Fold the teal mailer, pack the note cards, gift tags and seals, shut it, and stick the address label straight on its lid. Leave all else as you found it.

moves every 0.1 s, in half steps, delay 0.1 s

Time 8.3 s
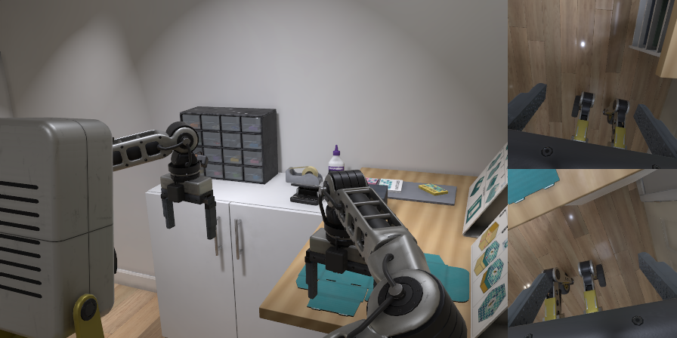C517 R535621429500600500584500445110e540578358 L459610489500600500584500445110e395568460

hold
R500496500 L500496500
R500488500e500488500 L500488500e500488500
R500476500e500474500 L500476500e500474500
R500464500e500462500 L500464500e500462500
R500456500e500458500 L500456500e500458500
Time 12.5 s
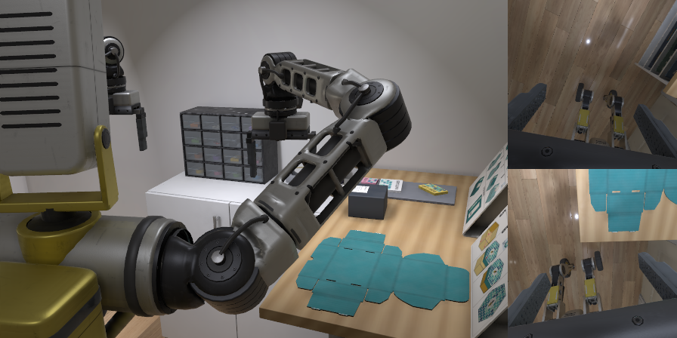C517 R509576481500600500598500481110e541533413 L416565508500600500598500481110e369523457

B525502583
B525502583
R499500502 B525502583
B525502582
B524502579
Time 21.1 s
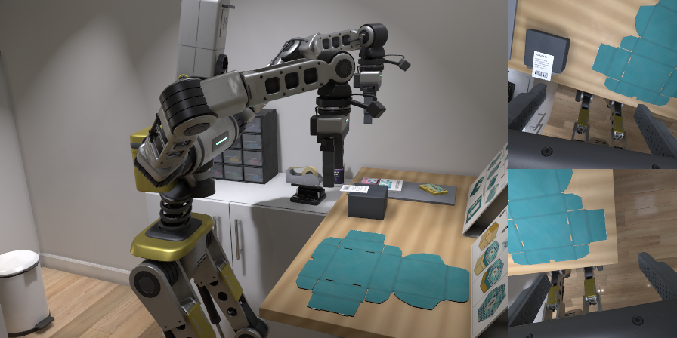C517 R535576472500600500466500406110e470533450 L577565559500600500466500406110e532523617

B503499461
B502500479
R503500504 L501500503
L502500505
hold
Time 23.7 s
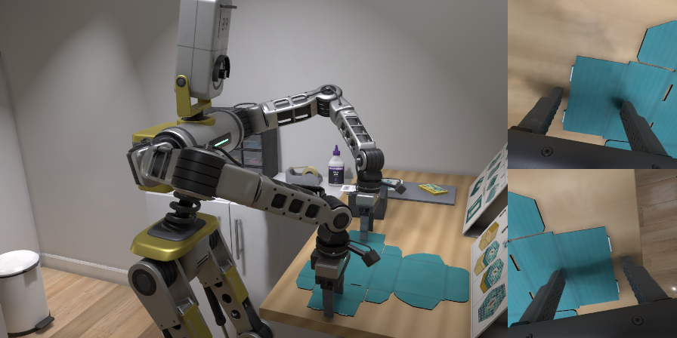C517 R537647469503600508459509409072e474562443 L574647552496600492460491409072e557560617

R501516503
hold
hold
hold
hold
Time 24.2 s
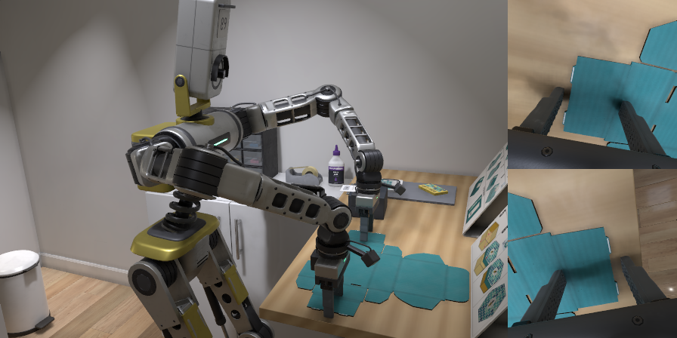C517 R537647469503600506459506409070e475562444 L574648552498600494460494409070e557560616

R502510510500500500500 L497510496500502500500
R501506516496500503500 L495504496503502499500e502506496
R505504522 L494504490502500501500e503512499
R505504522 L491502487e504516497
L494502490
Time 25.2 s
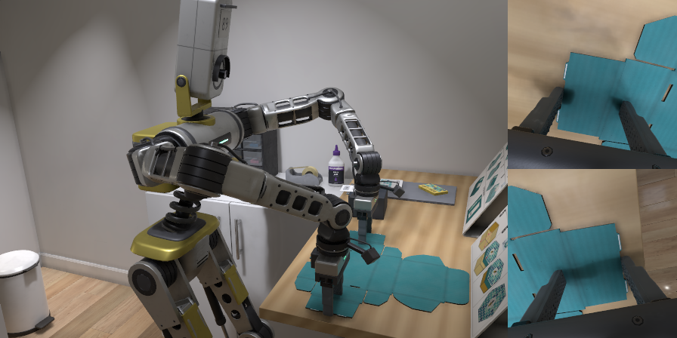C517 R536647469501600503459503409070e476560445 L572647548498600497460497409070e558562613

R505482509 L495482491
R507474512 L494476488
R507468517 L493470483
R510468525504500497500 L491468478495502502500
R512472530506498496500 L487470472
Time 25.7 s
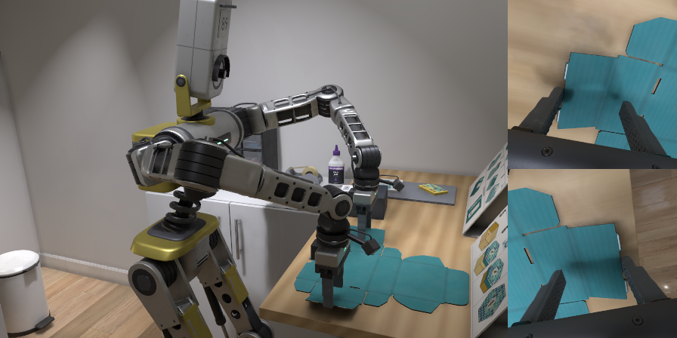C517 R537642470501600503458503409071e475558444 L571642546498600497460497409071e557559613

R515474534508498497500 L485472466492500503500
R515480538511498496500 L483478461489500504500
R517488539513500495500 L483488461488502506500
R517496539513500495500 L483496461488502507500
R516500536513500495500 L486500464488500507500
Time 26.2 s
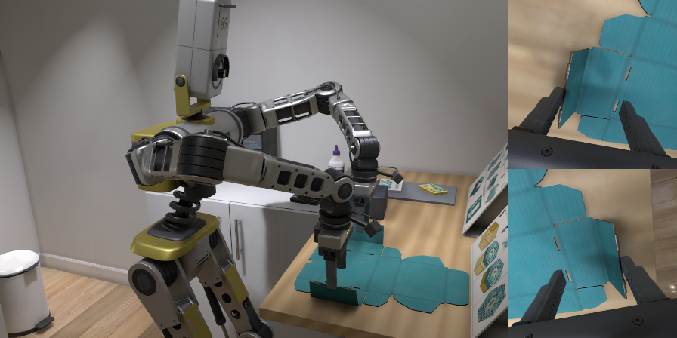C517 R540635477504600507459508409070e476556446 L568635539497600492459492409070e557557611

R510498516e498500499 L497498483491500505500
R508494488e493496497 L517492502
R534494461500500500500 L553494501500502500500
R564502451495500502500 L579502487504500497500
R581524466494500504500 L579524465506500496500
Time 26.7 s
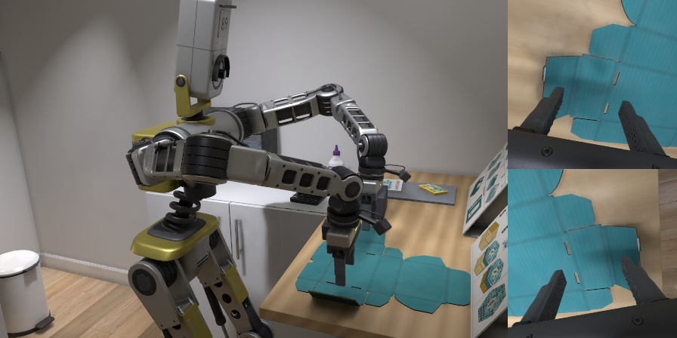C517 R546633475505599510459511410069e477556447 L574633536495599490459488409069e557558610

R579542487492500503500 L562542450508500497500e500532409
R554554504492500503500 L532554456508500497500
R528554511493500501500 L511554472507500495500
R511534510 L500536487
R503512504
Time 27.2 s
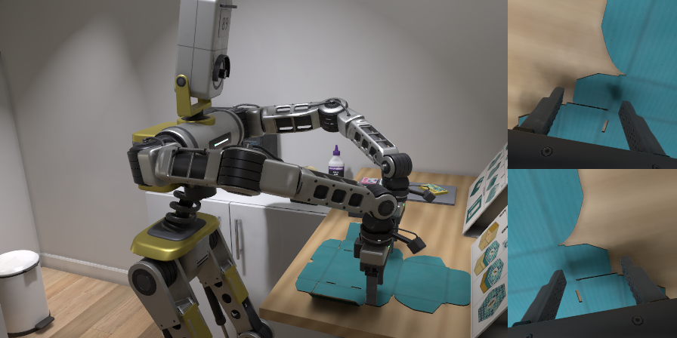C517 R560645473502600504459505409069e492566457 L585645527498600496459496409069e557566592

hold
hold
R505512503 L504512497
R508520506 L505522494500502500500
R509518513 L500518487
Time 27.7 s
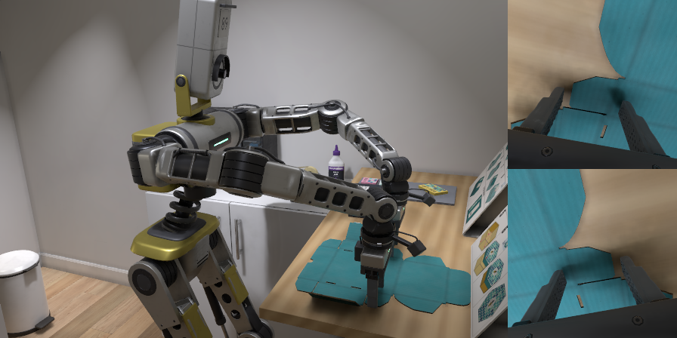C517 R561647474502600504459505409069e493567458 L585647526498600496459496409069e557568590

R510506516 L494508484
R506504514497500501500 L494504486
R503504508495500502500 L497502492504500500500
R504500506488500506500 L496498494513500495500
R503494508480500510500 L496494494520500490500
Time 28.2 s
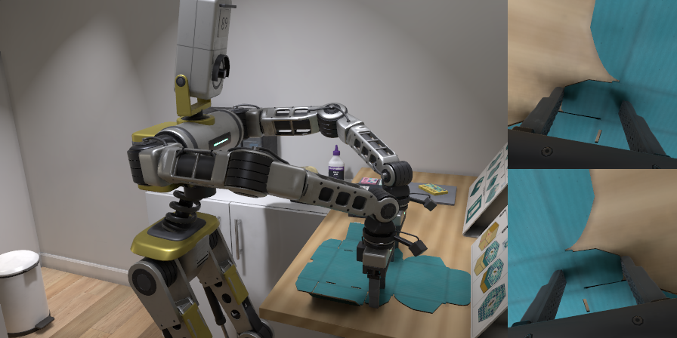C517 R562648475501600500458500409070e495568461 L585648524499600499459499409070e556570587

R505488509480500510500 L495488491520500490500
R506482512488500506500 L494482488513500495500
R507474517504500497500 L493472483496502503500
R508466524518500491500 L490466480480502508500
R510466529523500489500e485484480 L488466474475500510500
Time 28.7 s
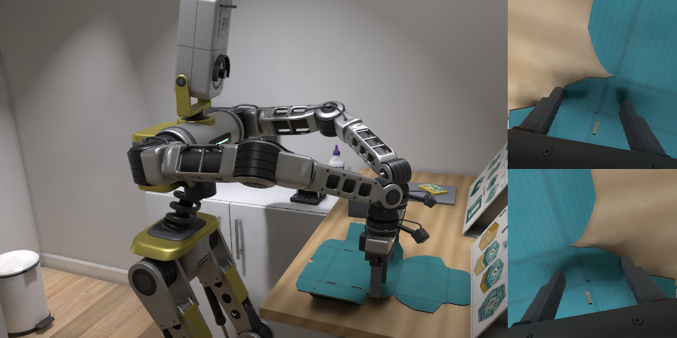C517 R563643477496600491458490410070e499565467 L584642523504600509459509409070e553567580

R512474530522500491500e489490486 L485474471478500509500
R510482529521498493500e492494489 L485480471482500509500
R509488527519498493490e492500489 L486488473483502507489
R509496527519500493500 L487496476482502509500
R512504530521500493490 L486504473480502510489
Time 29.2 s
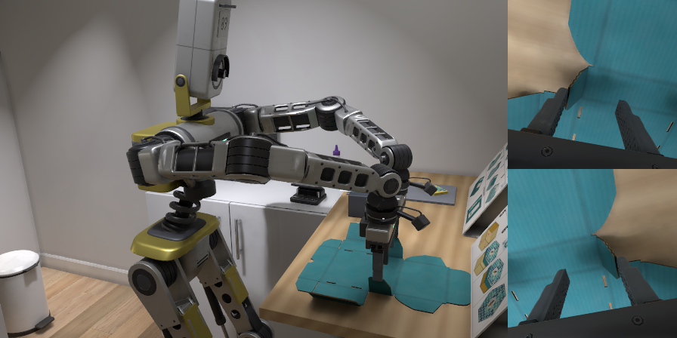C517 R566635482504600506459508409061e496562463 L582635517498600493458492409060e555564585

R512514530524500492500 L486514473479500512500
R511524528524500492494 L485524471479500512494
R509538522521500493500 L487538476479500512500
R506548514519500493497 L492548485482500509497
R505546507516500494500 L497548492485500508500
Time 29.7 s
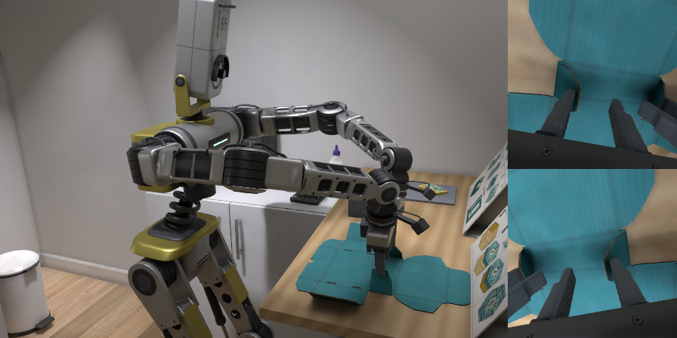C517 R568638489511596524460527412041e495566460 L578638511489596475460473413040e556568588

R500530504512500494500 L497530496488500506500
R498522499 L499522502
R497514496 L503514504
R496494489494500504500 L506494510508500497500
R492478480486500506500 L508476520514500494500
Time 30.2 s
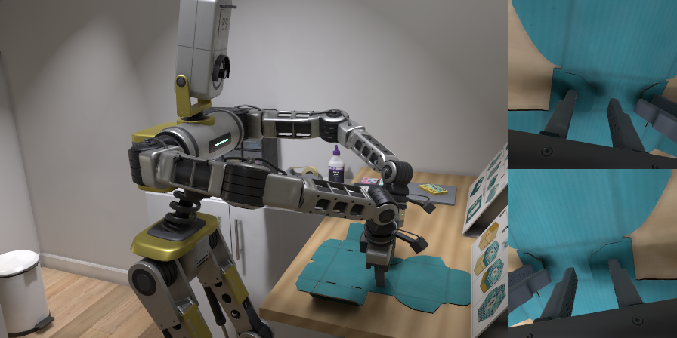C517 R569644490514594531461534414040e493573458 L578644510486594469461466414039e557575591

R490470475478500509500 L510470525522500491500
R480476473472500511505 L509476533526500488505e494456484
R459486484480500510500 L484488541520500490500e499458511
R429498499488500506515 L452496553512500494511
R401504512492500503500e448458455 L426504566508500497500
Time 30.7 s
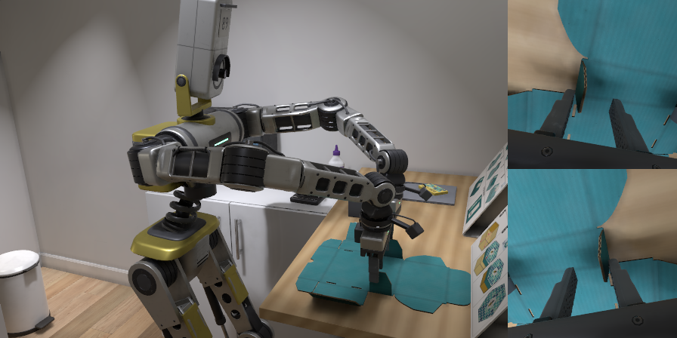C517 R562639484506599513459514410041e493564459 L577639519494599487459486410055e556565590

R382504519492500503530e443454457 L409504574508500497515
R375508520493500505500e443462461 L402508579508500497500
R380512520493500505500e449470469 L403512577508500497500
R402522515494500504500 L422524565508500497500
R429532510494500504500 L446532547507500499500
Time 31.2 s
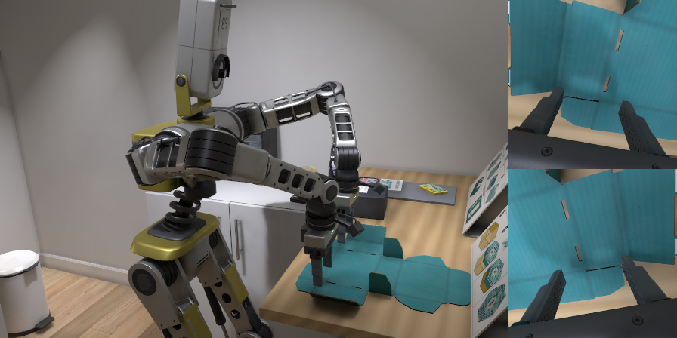C517 R531641489503600506458507409071e479554448 L554641539498600494459493409069e557556607

R462526504e492514489 L475524524
L492510507
hold
hold
R501512503 L499512497
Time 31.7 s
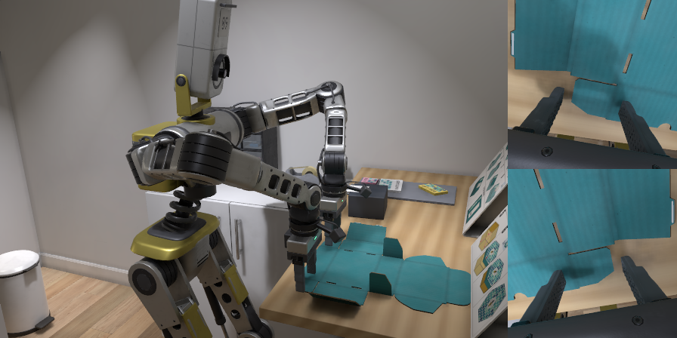C517 R524645490502600504458504409071e476555446 L549645543498600496459495409069e557556609

R504522506 L496522494
R506518510 L494518486
R508508515 L493508483
R507504512500500500500 L494504486501500498500
R504504506496500503500 L497502492504500497500
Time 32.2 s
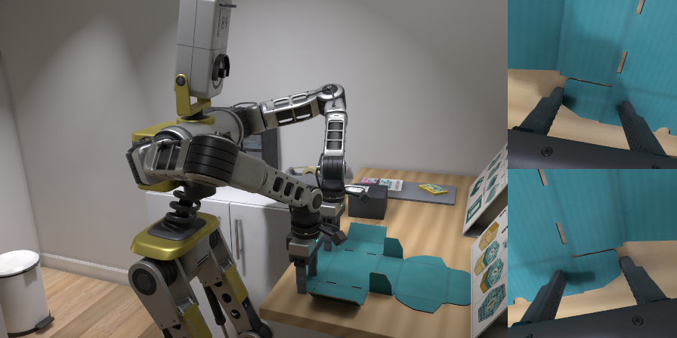C517 R526648492502600503458504409071e479557447 L548648541499600497459497409070e557558605

R503500504487500505500 L499498493513500495500
R502494505478500509500 L497494492521500493500
R504488506480500510500 L495488491520500492500
R505482509488500507500 L494482488512500494500
R506474514504498497500 L494474484496500500500
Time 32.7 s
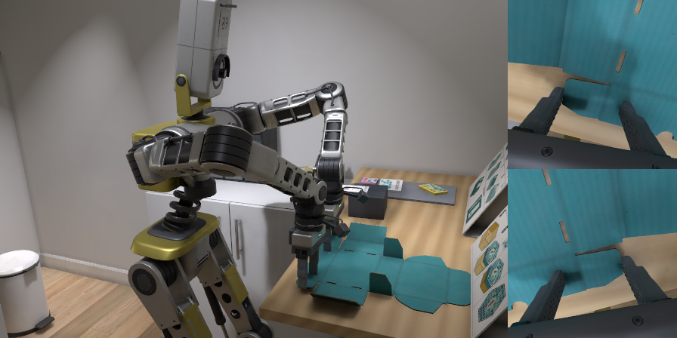C517 R526646493495599489458488410072e485554453 L547646541505599511459512410071e556555597

R507466521518498491500 L493466479480500508500e500484529
R512466526523500489500 L489466472475500510500
R513472528522500491500 L488472470478502509500
R513480528520500492500 L487478472480502508500
R512488526519500493488 L489486472482500509489
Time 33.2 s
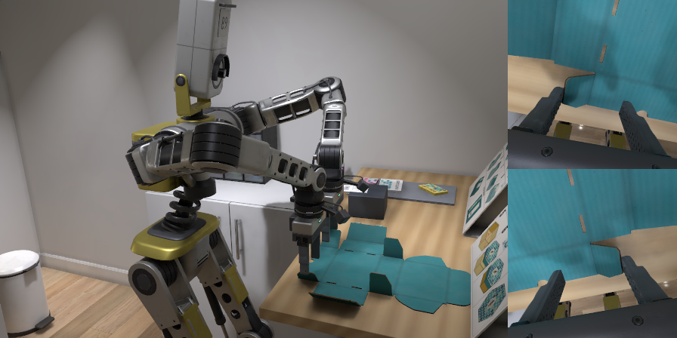C517 R528637497501600501458501409072e481552451 L545637536500600499459499409071e556552601

R510494525520500492500 L490494475482500509500
R512504526522500491490e488512488 L489502472480500510484
R513514528524500492500 L487512472477500511500
R513524528524500492494 L489524472477500511494
R509538522522500491500 L491538478479500512500
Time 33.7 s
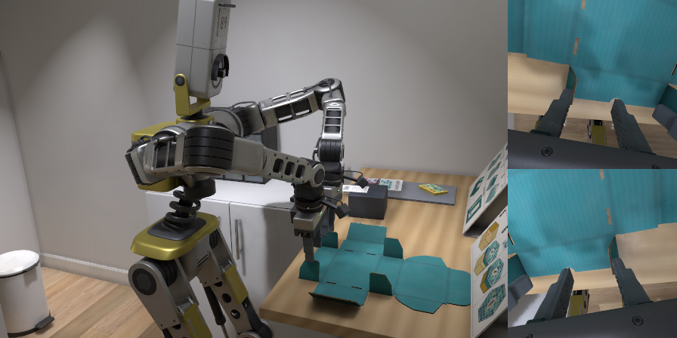C517 R531634504508598517459519411043e478553448 L542634529493598482460481411043e556553605

R505548513520500492497 L495548487482500509497
R505544509516500494500 L498546490483500507500
R501528503512500494500 L499530497488500503500
R500522500 L499522502495500502500
R500514496 L501512503
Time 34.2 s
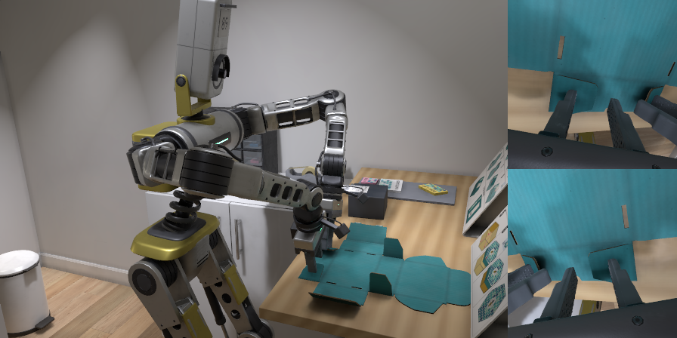C517 R532643507514594531461534414040e477562445 L541644527486594469461466414040e558562609

R496494489494500504500 L505494509506500496500
R492478480486500506500 L509476518514500494500
R489470472478500509500 L512470526522500491500
R488474470472500511505 L512476530525500485505
R493474479480500508500 L510488525513498469500e487450481
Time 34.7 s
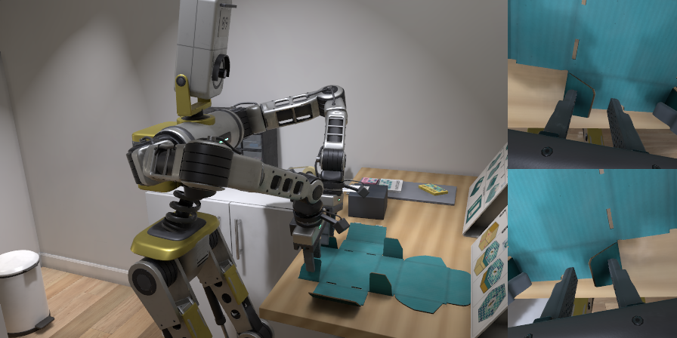C517 R530640502509598520459522411040e477558446 L543640531491598480460479411040e558559608

R499472488494500504506e496476505 L506498516496496454500
R503466488 L500500513488496446495
R511464486500506500505 L501500512487496445490
R521470479498532504500 L503500512487494445500
R527476475497560507505 L504500511485494444494
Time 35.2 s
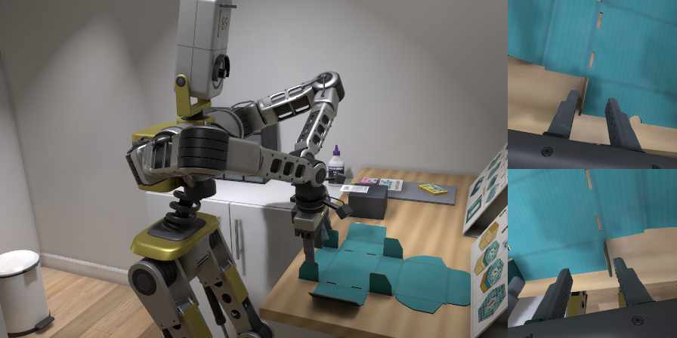C517 R531631498507599514455515412053e476552447 L544639535534591477457493410035e554548601

R524484478497564507500 L502500510485496444500
R519490483498550504500e506482512 L503500508485496448495
R511496490499528502500e505488509 L501498503489498468500
hold
hold
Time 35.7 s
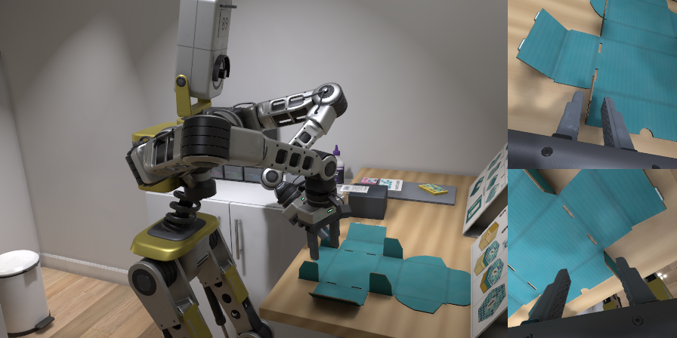C517 R536628493507599509422511438058e477548449 L544639537567567469458499409024e553555585

R500500500500500500503 L502500501
hold
L500500500501500498500
hold
hold
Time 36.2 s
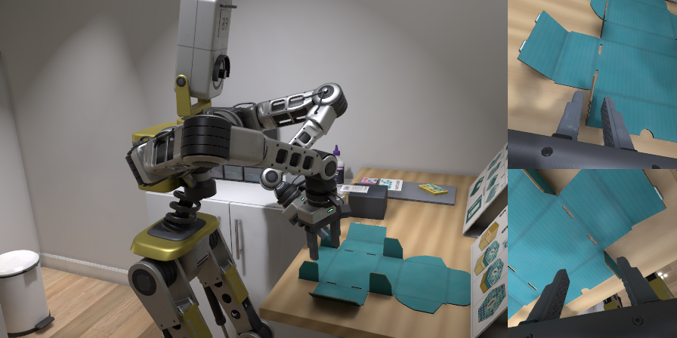C517 R536628493507599509422511439061e477548449 L545639538568567469458500409024e553555585

hold
L500500500500500500476
hold
hold
hold
R506500496502516501500 L504500500506500512500
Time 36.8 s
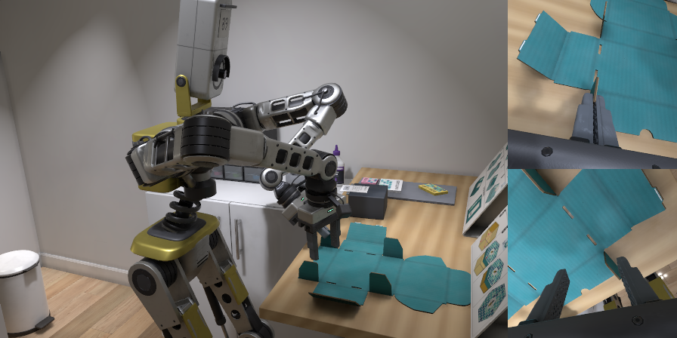C517 R536628493507599509422511438061e477548449 L545639538568567469458500409002e553555585

R519502489504544500500 L512496497516500532500
R528504484504566500507 L520494494523498549500
R531504482504574502500 L524494492527498560500e501466572
R533502483505574503508 L525496490528498567500e506498556
R533502483506574501500 L528500489528498567500e511520532
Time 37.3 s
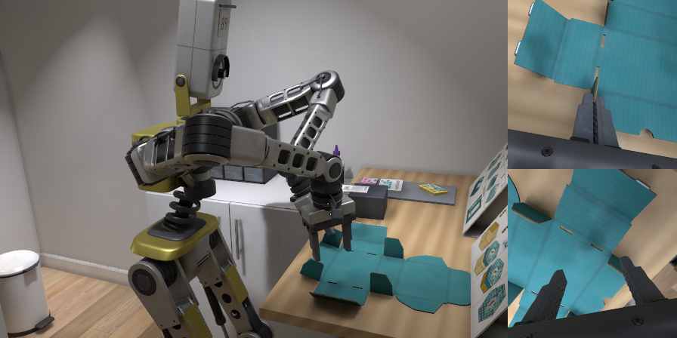C517 R541629491510599508404512476068e478548450 L548637536544588481459501409002e553547597

R530502483504574500508 L528504489528500567500
R530502483504572500500 L528508489529500565500
R524502487504556500508e511490514 L525512490530500563500
R512502493502528501500 L520516490527500560500
R504500497500508500500 L518518491523500553500
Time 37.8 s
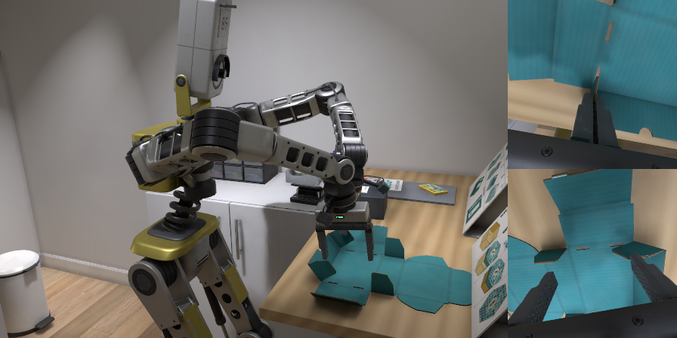C517 R548629486514599505408511538092e481546454 L555636533486599507459500409002e556557597

R500502500 L514518494519500544500
R498506499499500497500 L511518496518500537500
R500508500e497510492 L508518497516500532500
R500510500499498497500e498516490 L504518497513502528500
R500520500498498495500e498518490 L501514498
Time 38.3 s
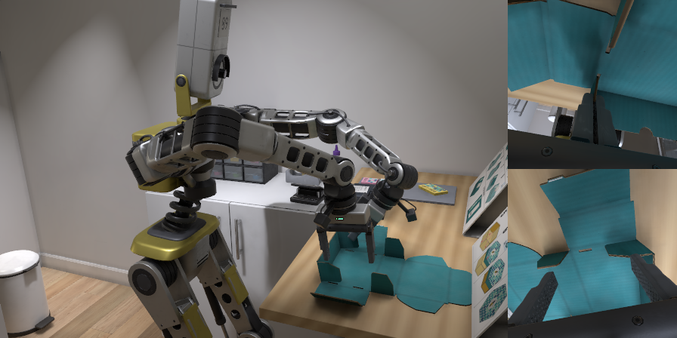C517 R549630486515599504410512542092e482546454 L559638531448582523459500409002e553574579

R500524500498500495500e501516494 L497510501503500504500
R500516500
L497510501502500501520
hold
hold
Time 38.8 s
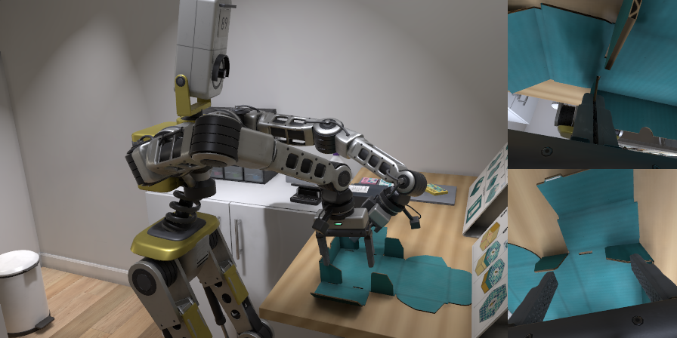C517 R548633486518598504410515541092e481549452 L560639531442578525459500409010e551578573

hold
L505498498497500496500
L523492489495500487500
L543488481491500478500
L558488472486500469500
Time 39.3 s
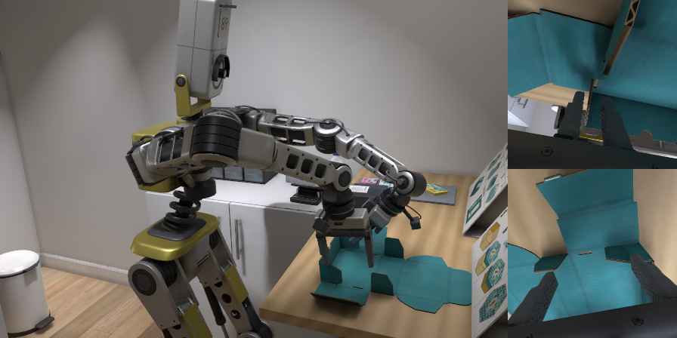C517 R548633486517598504410514541092e481549452 L561640530446580525459500409022e551578574

L568492470484500464500
L573498469483500461500
L570504469484500464500
L560508473486500469500
L545508480489500477500
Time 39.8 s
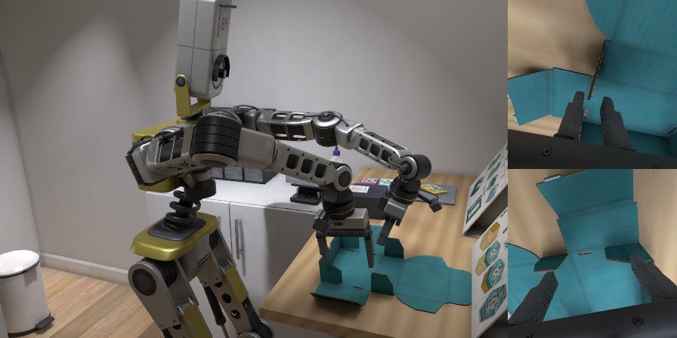C517 R548633486517598504410514541092e481549452 L578638522474596512459500409022e550572572

L523504489
L508500497497500496478
hold
hold
hold
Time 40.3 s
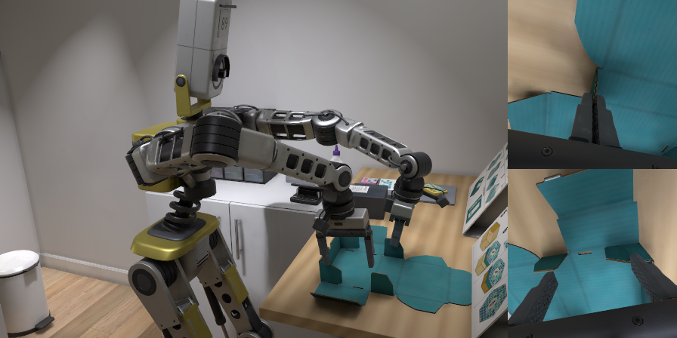C517 R548633486517598504410514541092e481549452 L584639520484598507459500409002e550572573

L500500500500500496500
L496500503496500485500
L494498504490500475500e521446559
L491496505485500471500
L488496506482500463500
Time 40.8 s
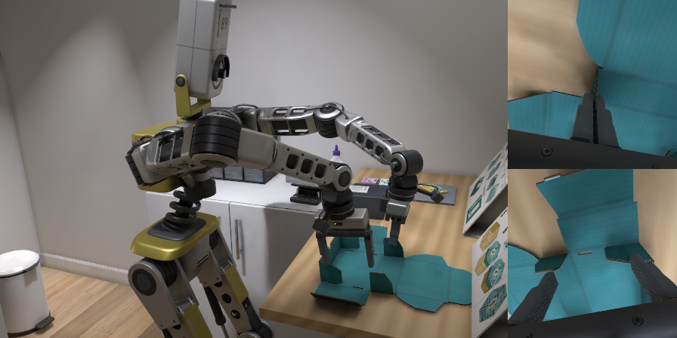C517 R548633486517598504410514541092e481549452 L583638520494600503459501409002e553566580

L483494507480500455500
L480496510478500449500e499444553
L477496511477502447500e496458536
L478500509476502444500e494470517
L476504508476502444500e496486500
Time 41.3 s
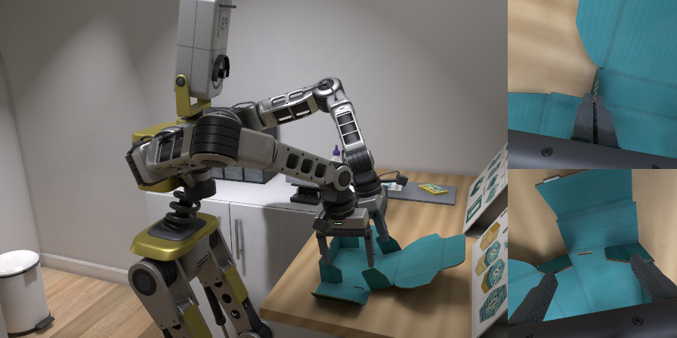C517 R549633486517598504410514541092e481549452 L579637522535592485460500408002e554551593

L476506508476504444500e505522494
L476510508475504441500e517562493
R501514498501500503500 L480508506477502451500e513568482
R501522498506500516500 L487506500486502473500e508538488
R501528498509500522500 L495502496
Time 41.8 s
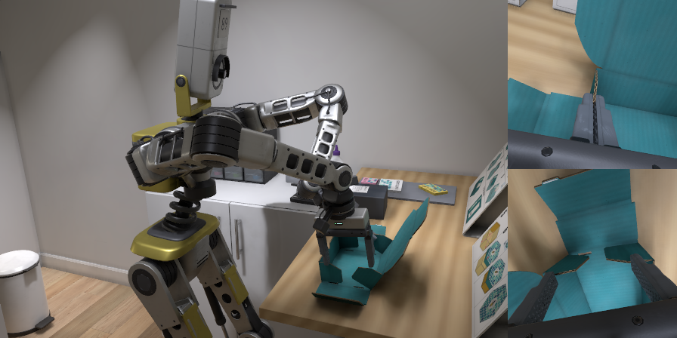C517 R549633486516599504410513541092e482550452 L573638525575558467459500409002e556558592

R500524500506500514500
L498500495500502500522
hold
hold
hold
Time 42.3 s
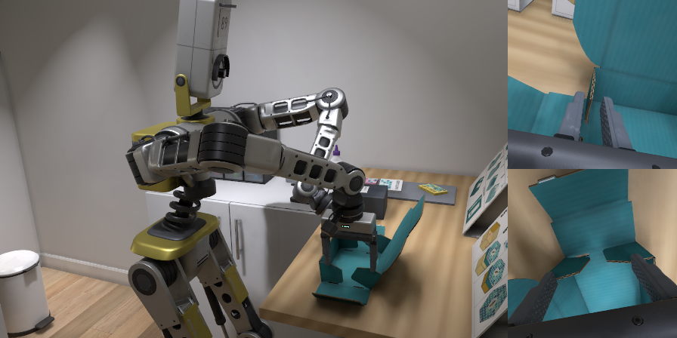C517 R549634486508599509409503542093e484553453 L572638525576555465458500409024e556559591

R490520502 L500504500503500504500
R485524504 L494516504506500512500
R480526506501500507484 L488524506508500520500
R476528508 L486528506510500525500
R476530508501500507468 L487522505510500520500
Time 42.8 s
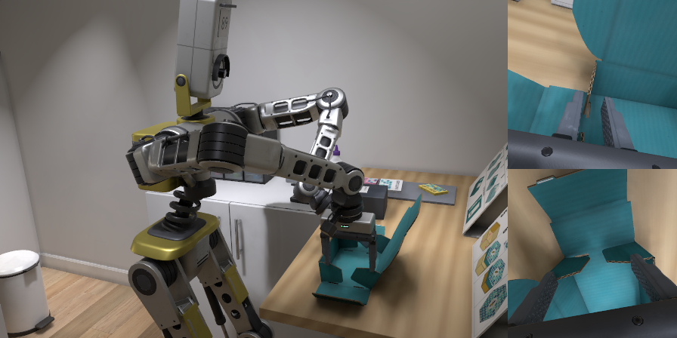C517 R549634486507599509409503542092e484553453 L570641526572561467458500409024e556559592

L492512503506500512500
hold
hold
R491522500499498502500
hold
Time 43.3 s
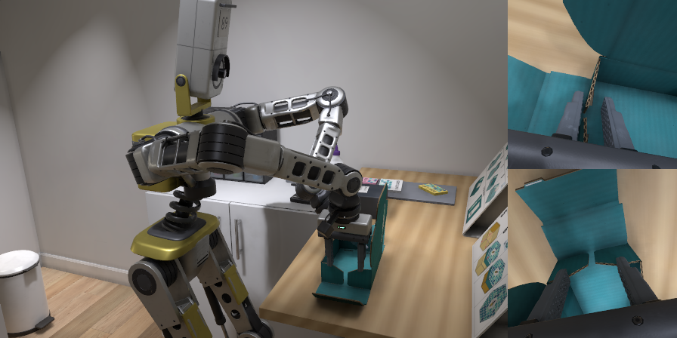C517 R547635487505599510409501542059e484553453 L568643527565569470458500409024e556559593

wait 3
L503502499
hold
hold
R491522500
hold
L501502498500500500476
hold
